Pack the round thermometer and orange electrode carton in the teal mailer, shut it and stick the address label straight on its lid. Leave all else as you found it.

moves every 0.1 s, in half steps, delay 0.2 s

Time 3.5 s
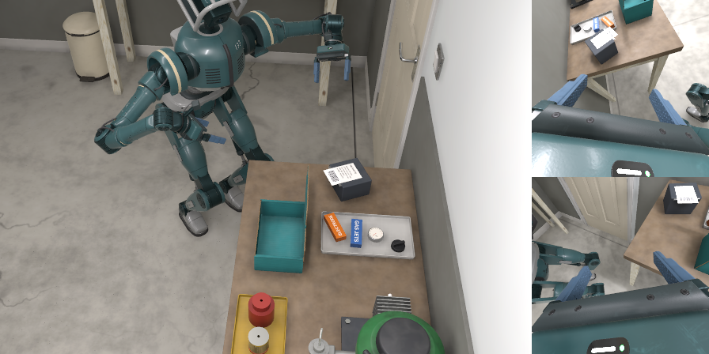C547 R460842622570561537553490416110e367853627 L563833683493564423415537538110e570839787

hold
R500496500 L500496500
R500482500e500482500 L500482500e500482500
R500466500e498466501 L500466500e498464501
R500454500e500454500 L500454500e500456500
R500448500e503452496 L500448500e504456494
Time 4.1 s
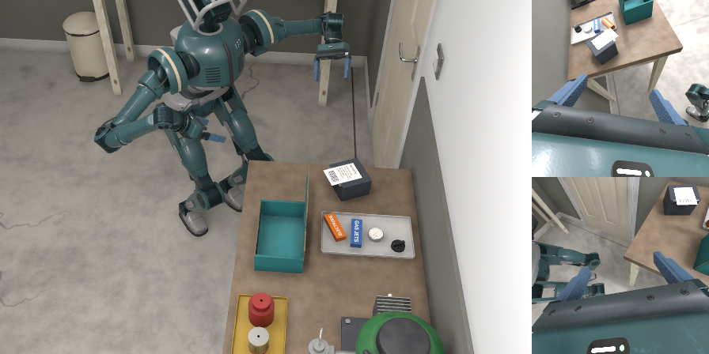C547 R460837622570561537553490416110e367849626 L563828683493564423415537538110e570836787

R500450500e503456496 L500450500e503460492
R500456500e502460499 L500458500e501460497
R500458500e500458500 L500458500e500458500
R500460500e498458501 L500460500e499458503
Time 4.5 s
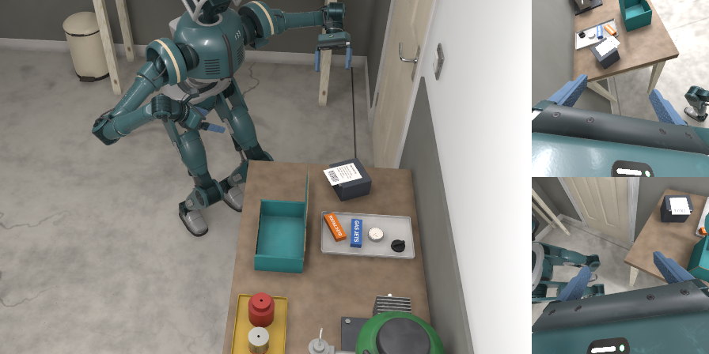C547 R460826622570561537553490416110e367840626 L563817683493564424415537538110e571827786

R500464500e499462503 L500464500e498458505
R500474500e496466506 L500474500e496460511
Le497478508
hold
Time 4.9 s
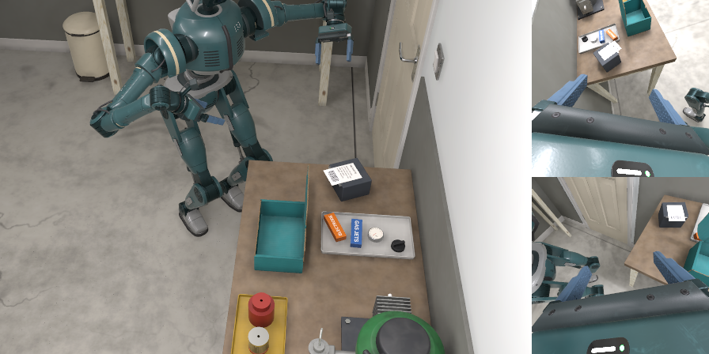C547 R460819622570561537553490416110e367831626 L563810683493564423415537538110e570818787

hold
hold
hold
B501499499
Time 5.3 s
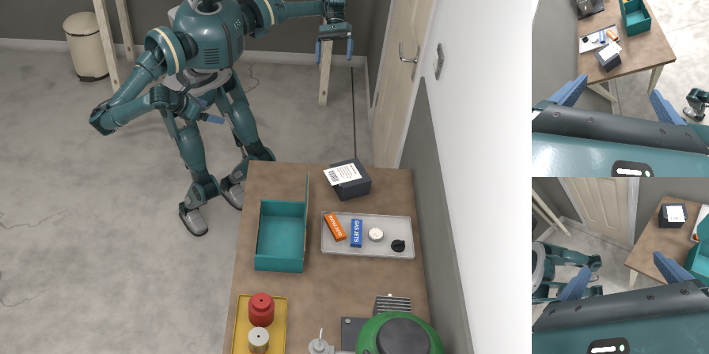C547 R460819622570561537553490416110e367831627 L563810683493564423415537538110e570817787

B504496492
B509491479
B515484464
B521478452
B526473442
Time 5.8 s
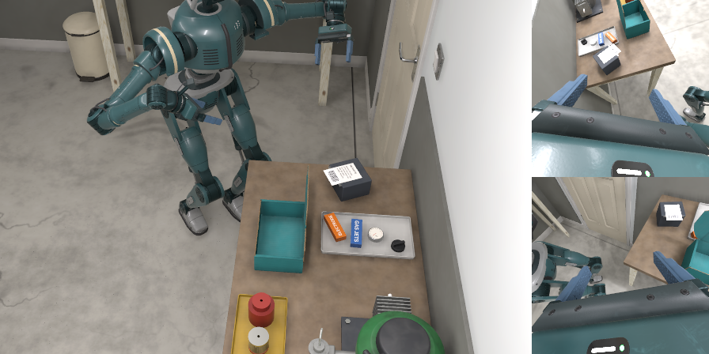C547 R455819618572561534550489414110e360831626 L561810675490564424417537542110e572817775

B529469433
B531466427
B531465425
B531466427
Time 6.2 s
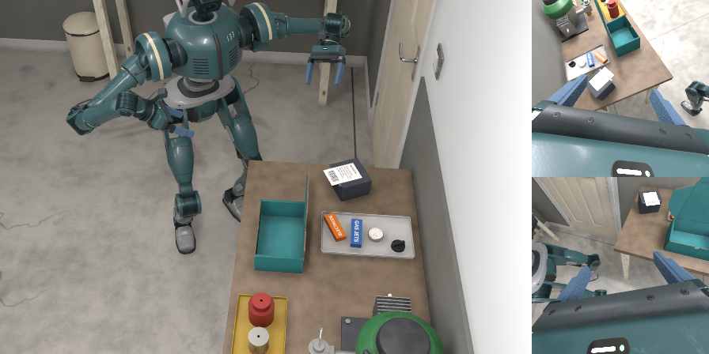C547 R431819602577561520533489406110e338831628 L545810639476564427426537556110e575817732

B530467430
B526471438
B522475447
B518481458
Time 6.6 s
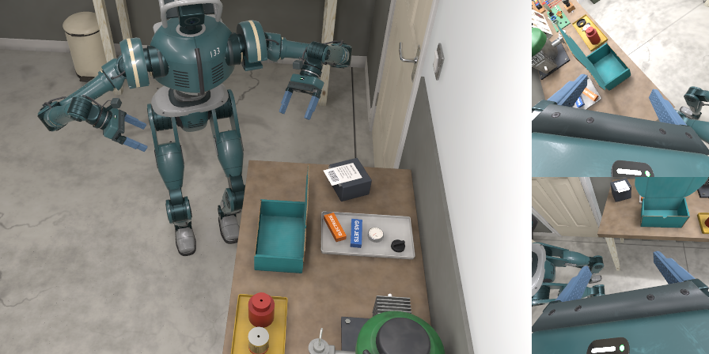C547 R399819589580561503512490401110e315831634 L519810600461564434440537571110e568817687

B513487471
B506494485
B506496496
B516492501
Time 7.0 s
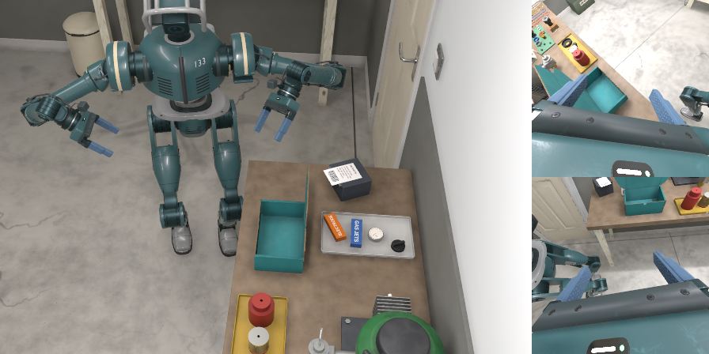C547 R381820585579560494501490401110e305831638 L501810582454564439449537577110e562817667

B530484501
B540478500
B544476500
B540479500
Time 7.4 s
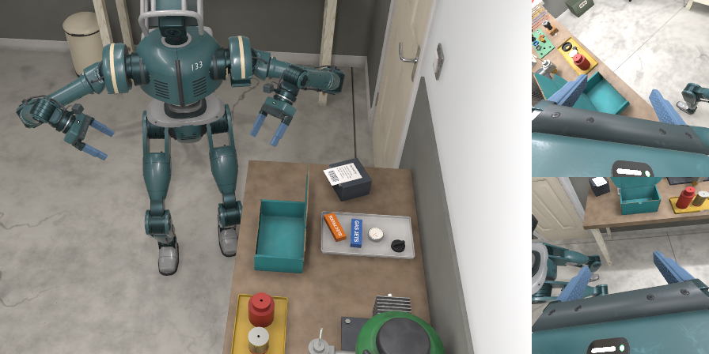C547 R378819576579561494501489401110e300831627 L498810574454564438448537577110e558817656

B530484500
B514492500
hold
hold
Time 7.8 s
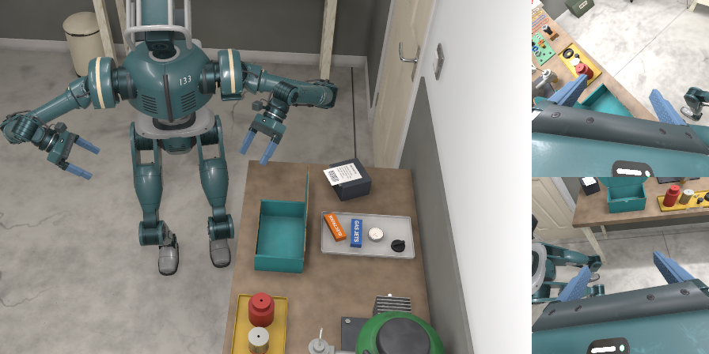C547 R371820559579561495501490401110e295831613 L491811557454564439448537577110e552817642

hold
hold
hold
hold
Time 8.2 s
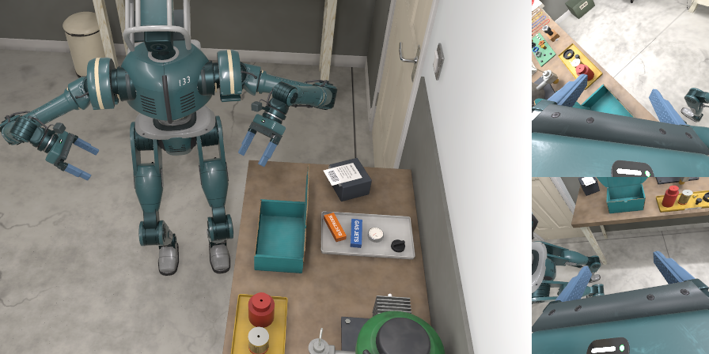C547 R372819560579561494501490401110e295831613 L491810558454564439448537577110e552817643

hold
L493500499502500504500
L482498500503502512500
L470494501506502522500e499496498
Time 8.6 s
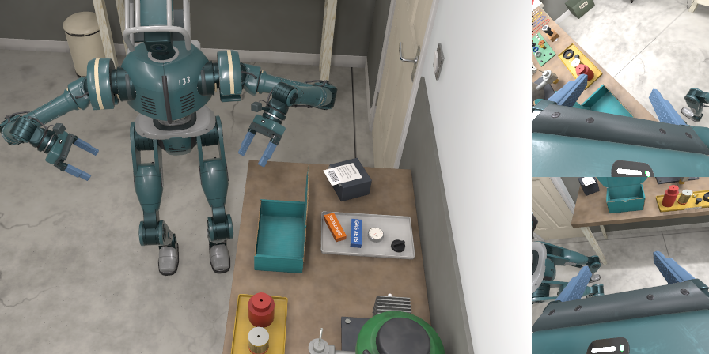C547 R372819560579561494501490401110e295831613 L491810558454564439448537577110e552817642

L456490501508502532500e500494500
L444484502511502541500e500500496
L433480503517502550500e501502493
L431470504521502559500e498500490
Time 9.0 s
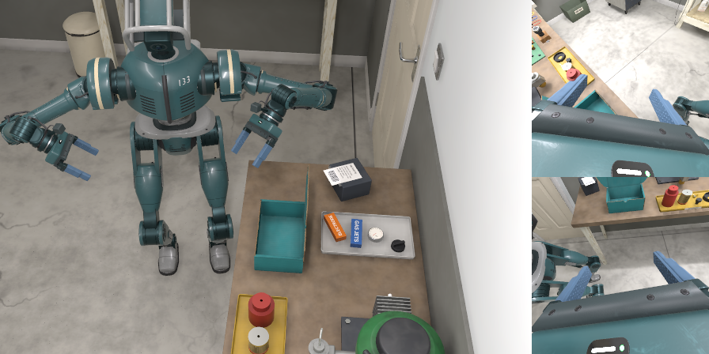C547 R372819560579561494501489401110e295831613 L482808558439555443443519580110e552817641

L430462502527500567500e498500492
L434456500536498576500e498498492
L442450494545496581500e496500486
L453446485551492584500e494502483
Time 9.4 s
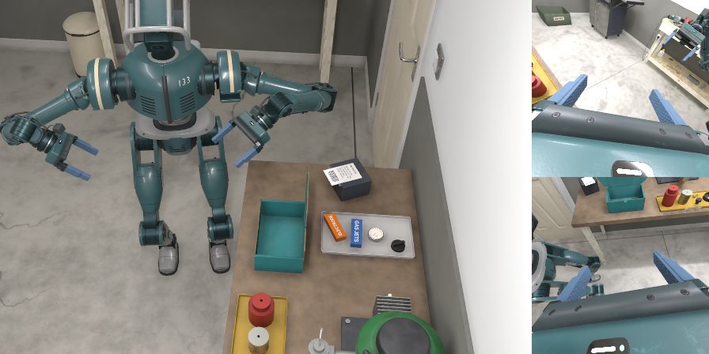C547 R372819560579561494501490401110e295831613 L469802558420535451443481580110e552817639

L468448473559490587500e498500486
L485456458566486588500e498498486
L504466443572482592500e494498483
L519486432576480590500e494500483
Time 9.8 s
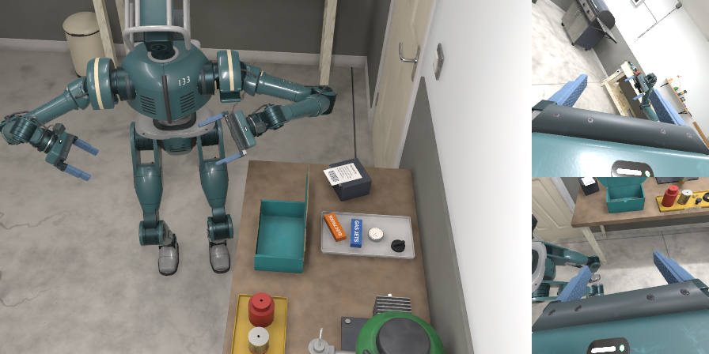C547 R372819560579561494501489401110e295831613 L460791554412500452470422555110e551817636

L533512420582476590500
L546540414585470586500
L553566420584466580500
L559592428581462574500
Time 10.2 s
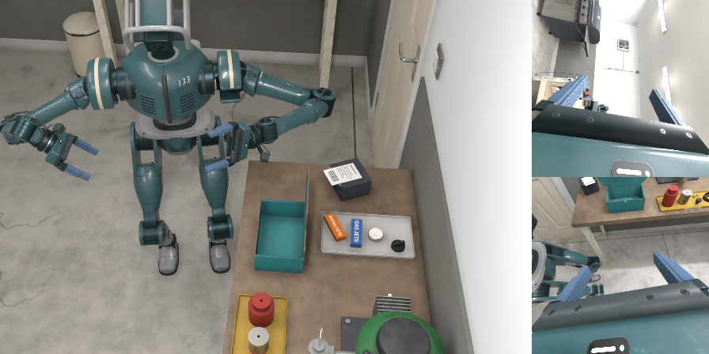C547 R372819560579561494501490401110e295831613 L465790538431480431528404500110e550816632

L563616442581458568500e496496486
L562634458577454561500e495494485
L560634478570452551500e496494486
L556636498567452544500e497494488
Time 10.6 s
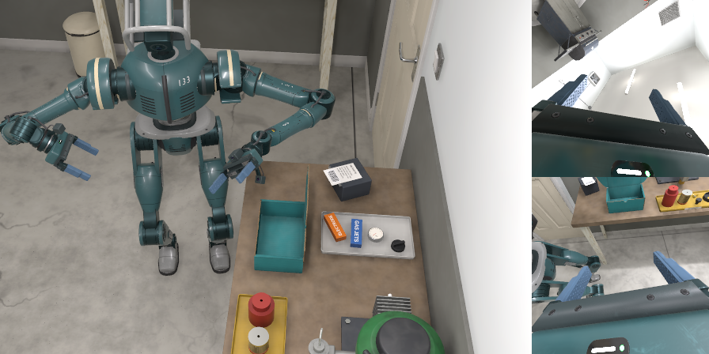C547 R372819560579561494501490401110e295831613 L479816523466506406581452468110e549815629

L555632514562454537500e498488490
L550620527556456529500e498490492
L543602535547460520500e498492492
L536586538540464514500e495498489
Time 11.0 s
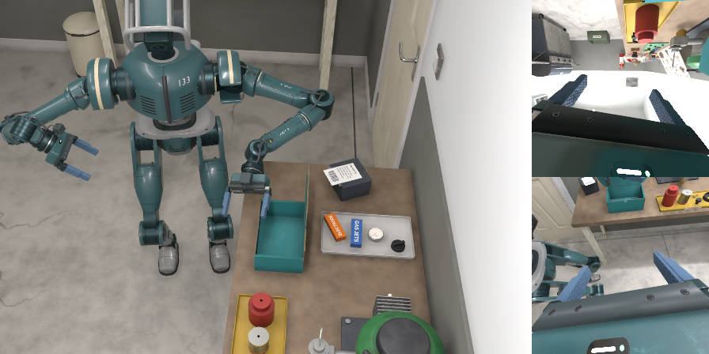C547 R372819560579561494501490401110e295831613 L490841524489539408598487483110e548814627

L530566535532470511500e497498493
L523550529525478506500e497498493
L515534522517486503500e497496495
L508518512510492502500
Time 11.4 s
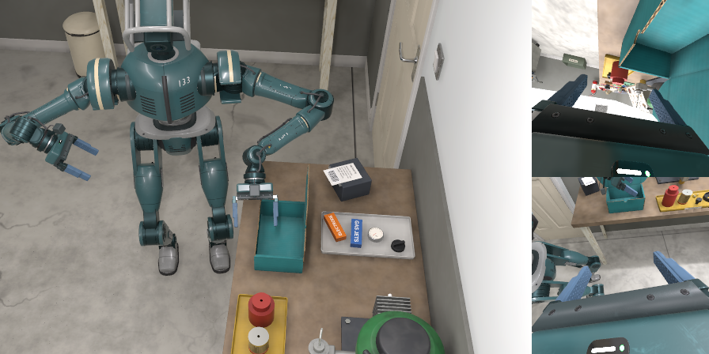C547 R372819560579561494501490401110e295831613 L497859533506564423600499508110e548813626

hold
hold
L506478504
L512454507500498500497
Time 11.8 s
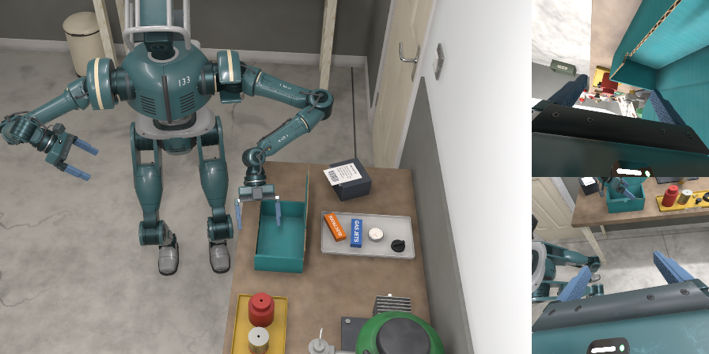C547 R372819560579561494501489401110e295831613 L498861535508567426599500511110e548813625

L519426511504494503500
L523406511504492505495
L525396515508490507500
L527396516511486508495
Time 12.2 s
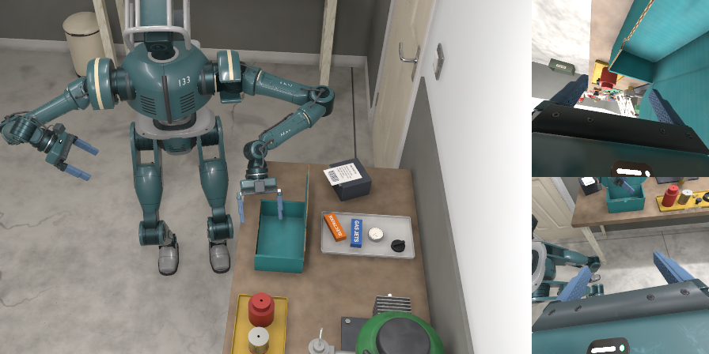C547 R372819560579561494501490401110e295831613 L501850536510568428599501514103e550808629

L532396516512482507500e498458501
L535400514512482507495
L546404514511482508500
L561414511511482508495
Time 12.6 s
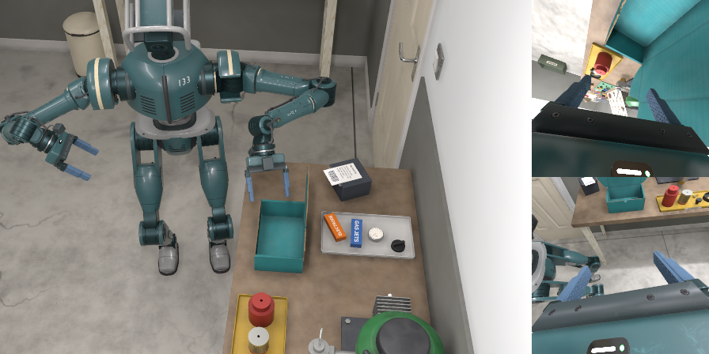C547 R372819560579561494501490401110e295831613 L508827540513574434597505525093e550800630

L581430508510482506500
L596448506510482506496
L606474505510482506500
L609498506509482505495
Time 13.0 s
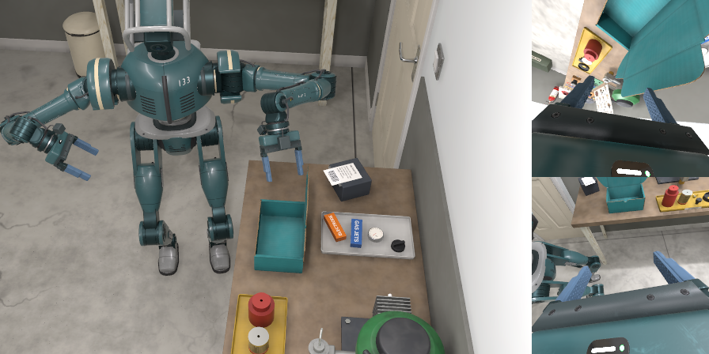C547 R372819560579561494501490401110e295831613 L522810542517580442592508538084e550796632

L608524509511480504500
L603544513511480504495e507506525
L593560514508480503500e508512527
L587570516508480503496
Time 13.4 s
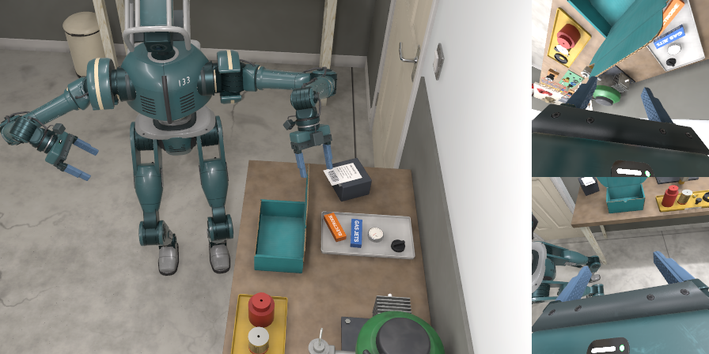C547 R372819560579561494501490401110e295831613 L545811544520585451586509551074e551798636

L580582515508480503500
L573586514507480501500
L569590514507480501500
L563592512509480500500
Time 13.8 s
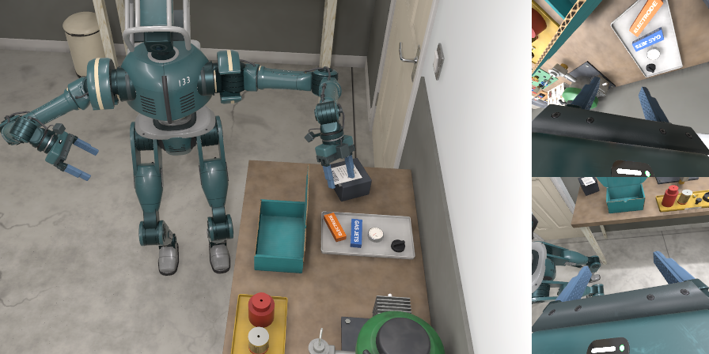C547 R372819560579561494501490401110e295831613 L564827547525588460577508564069e552802641

L560594509507480501500
L557596508507480501500
L554598506507480501500
L548598499506482499500e495512471
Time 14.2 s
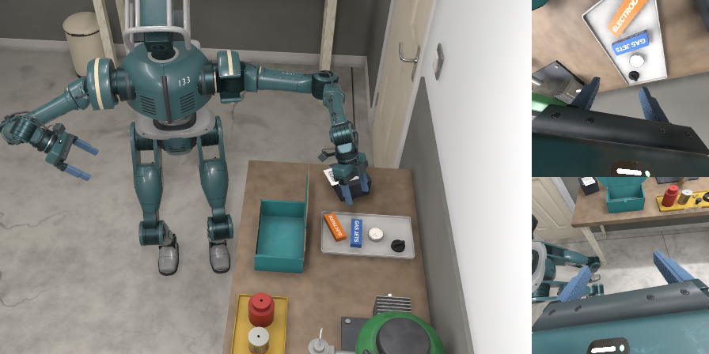C547 R372819560579561494501490401110e295831613 L579850550530591470565504576069e552806640

L546598494504486500500
L541592489502490499500
L531578490502494499500
L518552491
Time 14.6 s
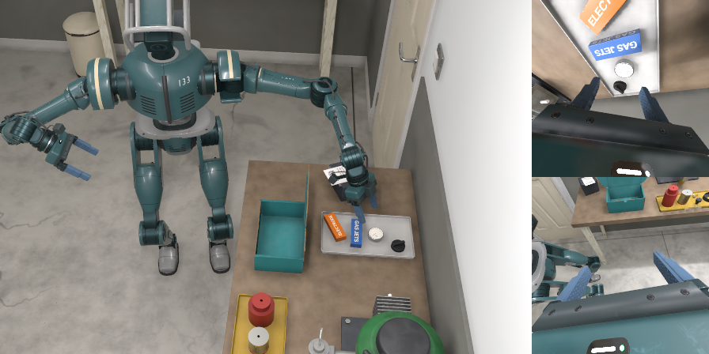C547 R372819560579561494501489401110e295831613 L588868549532592477557501582069e551810633

L508524494
hold
hold
hold
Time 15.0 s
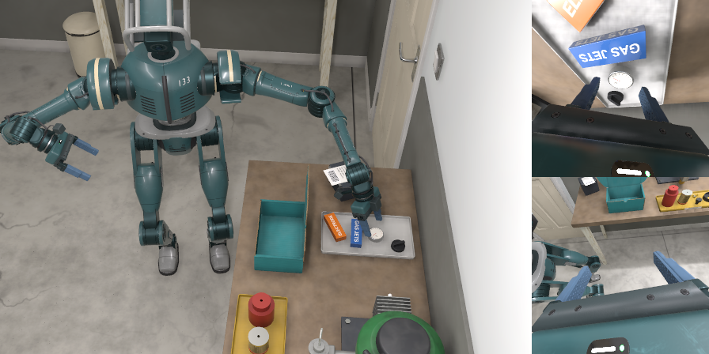C547 R372819560579561494501490401110e295831613 L592878548533592478555500583069e549813629

L504510498
L507522497
L508530494503500501500
L510530493
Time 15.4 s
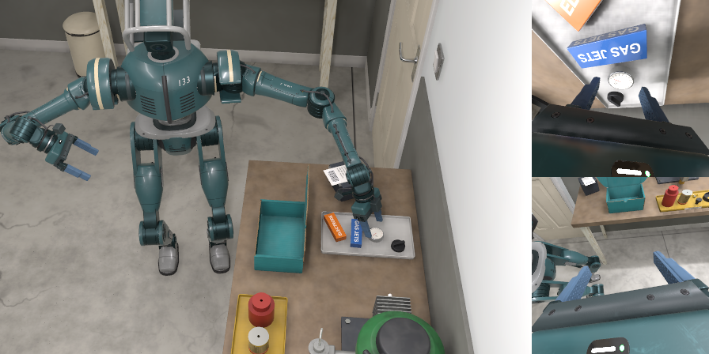C547 R372819560579561494501490401110e295831613 L593880547533592478555500583069e549814628

L508524494
L505518497
L502508499
hold
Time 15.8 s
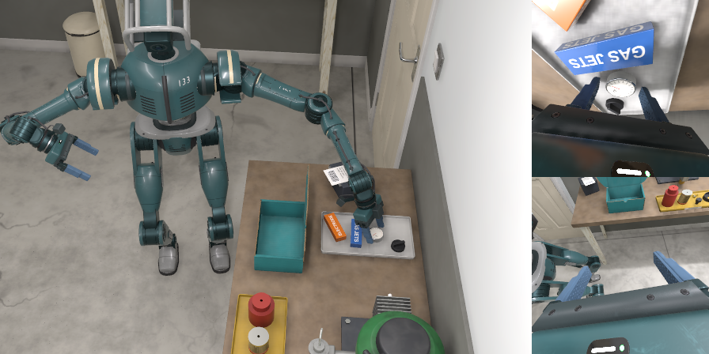C547 R372819560579561494501490401110e295831613 L594886546533592479555500583069e547816624

hold
L500500500500500500497
hold
L500500500500500500497
L500500500500500500497
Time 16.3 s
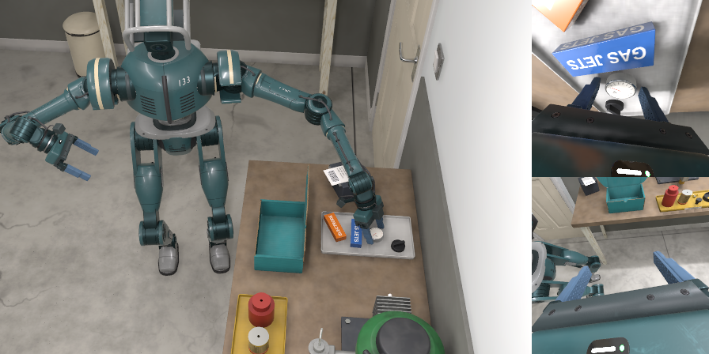C547 R372819560579561494501490401110e295831613 L594886546533592479555500583066e547816624

L500500500500500500497
L500500500500500500497
L500500500500500500497
L500500500500500500497
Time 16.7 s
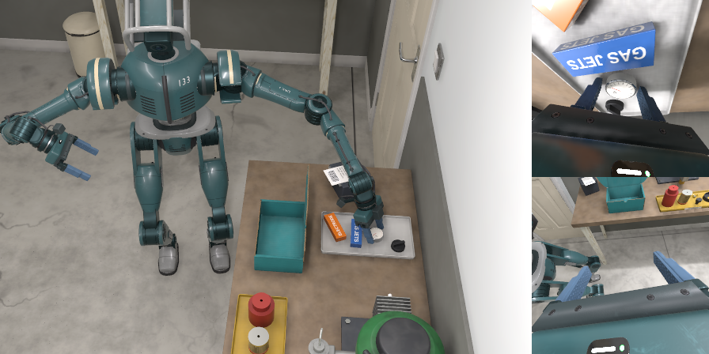C547 R372819560579561494501490401110e295831613 L594886546533592479555500583060e547816624

L500500500500500500497
L500500500500500500497
L500500500500500500497
L500500500500500500497
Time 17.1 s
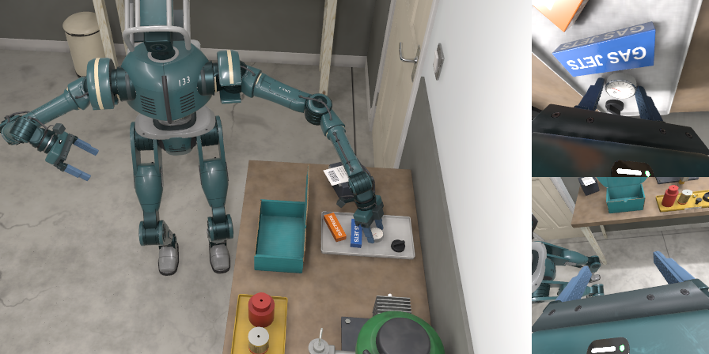C547 R372819560579561494501490401110e295831613 L594886546533592479555500583053e547816624

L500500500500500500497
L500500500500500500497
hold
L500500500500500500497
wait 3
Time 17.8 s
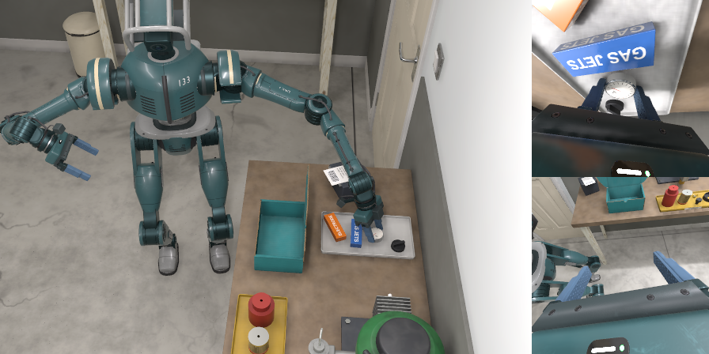C547 R372819560579561494501490401110e295831613 L594886546533592479555500583050e547816624

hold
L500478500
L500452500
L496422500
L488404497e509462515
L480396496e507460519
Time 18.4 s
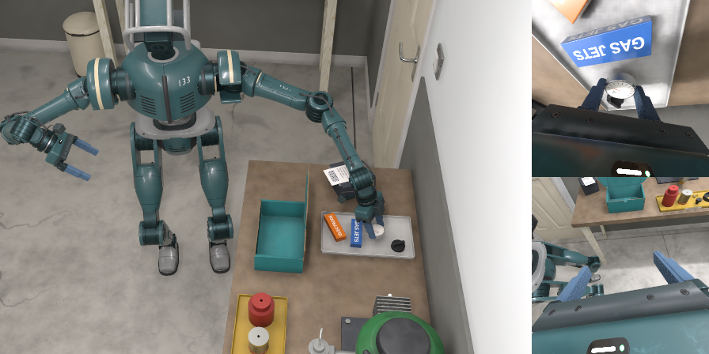C547 R372819560579561494501490401110e295831613 L594876546533592479555500583051e548813626

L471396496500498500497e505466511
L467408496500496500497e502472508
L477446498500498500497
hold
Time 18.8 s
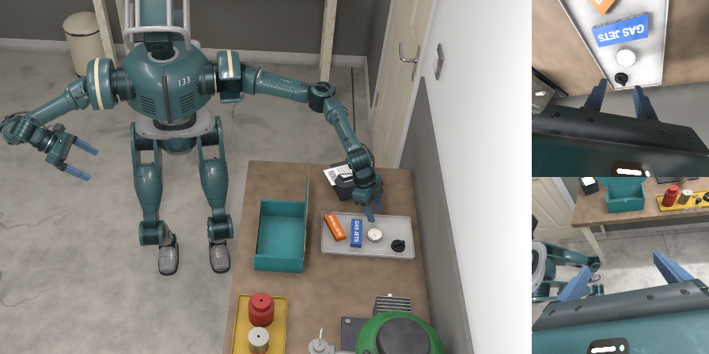C547 R372819560579561494501490401110e295831613 L588855545533592479554500584044e549805629

hold
L503516501500496500505
L503532501500492500522
L506556504500484500500
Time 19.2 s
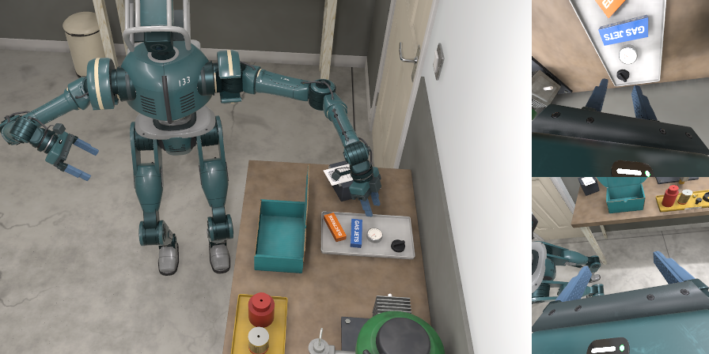C547 R372819560579561494501490401110e295831613 L587854545533592479553500585047e549805629

L509574505500476500513
L509582505500472500500
L509578505500474500500
L506560504500484500500
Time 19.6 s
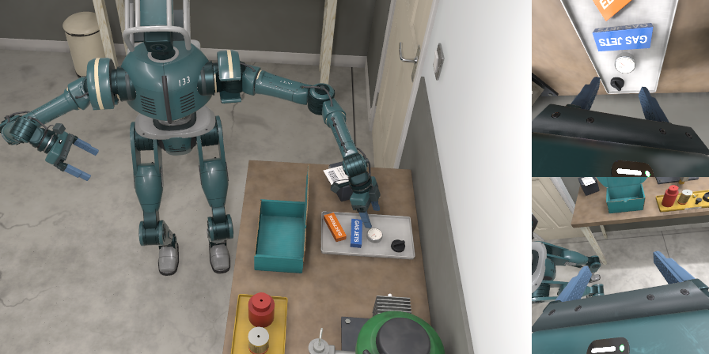C547 R372819560579561494501490401110e295831613 L589868546536592485539500592069e548810626

L504540503
L501520502
hold
hold
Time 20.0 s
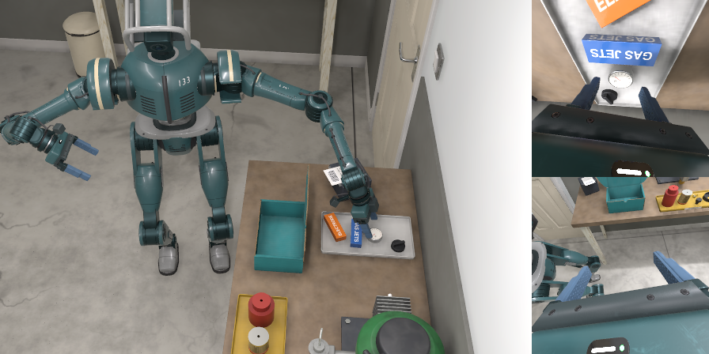C547 R372819560579561494501490401110e295831613 L590878547537592488532500595069e547813624

hold
L508510498
L514520496500498500500
L514530496
L514532496
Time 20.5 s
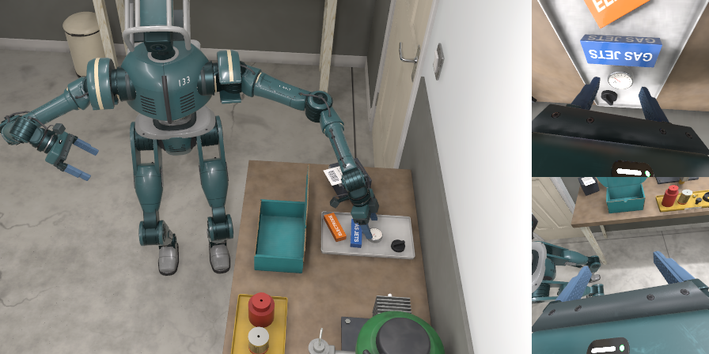C547 R372819560579561494501490401110e295831613 L591879547537592488532500595069e546814622

L512526497
L507518497
L502510499
hold
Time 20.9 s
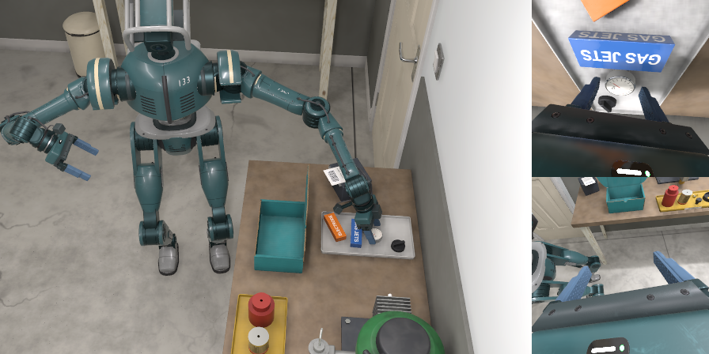C547 R372819560579561494501490401110e295831613 L594885546537592488531500595069e544817619

hold
L500500500500500500496
hold
L500500500500500500496
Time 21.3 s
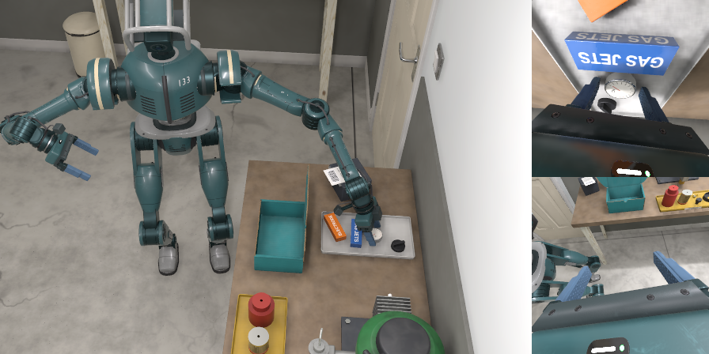C547 R372819560579561494501490401110e295831613 L594886546537592488531500595069e544817619

L500500500500500500496
hold
L500500500500500500496
hold
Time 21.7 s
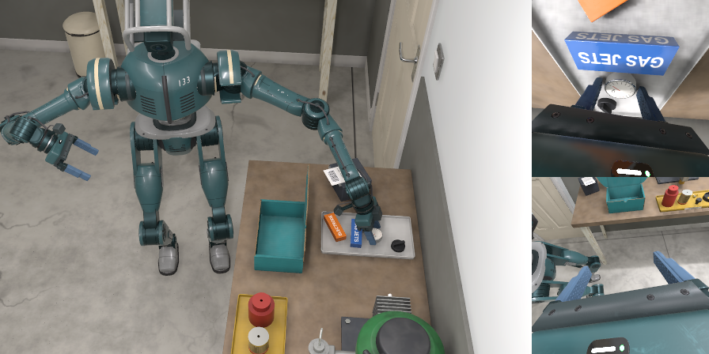C547 R372819560579561494501490401110e295831613 L594886546537592488531500595061e544817619

L500498500500500500496
hold
L500500500500500500496
hold
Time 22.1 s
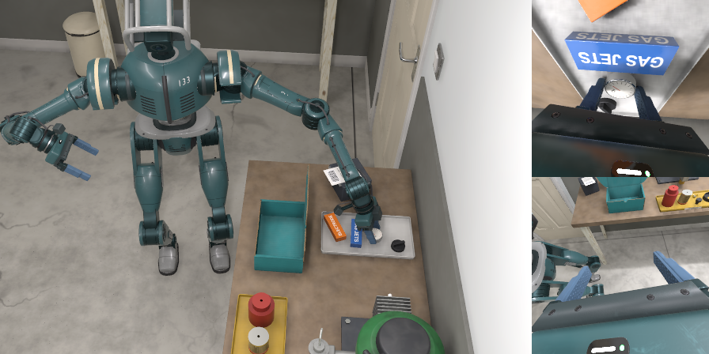C547 R372819560579561494501490401110e295831613 L594885546537592488531500595053e544817619

L500500500500500500496
hold
L500500500500500500496
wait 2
L500480500e504484503
L500454500
L497424499
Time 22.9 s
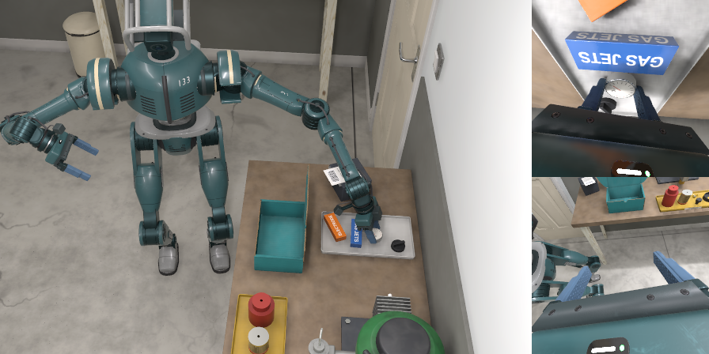C547 R372819560579561494501490401110e295831613 L594885546537592488531500595050e545816619

L490404498
L480392496
L473394495
L465396492
